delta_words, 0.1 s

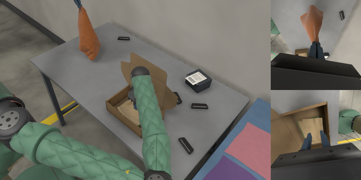R 20 894 763, -3 100 3, -69 0 -72, 29. L -338 646 1350, 32 95 -4, 79 -24 57, 3. Base. Camera 1052, 0 72 70, 100 -1 0

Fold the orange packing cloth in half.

R right 0 L right 6 up 11 near 30 tipnear 2 ccw 3 tipright 1 open 3 B500500500
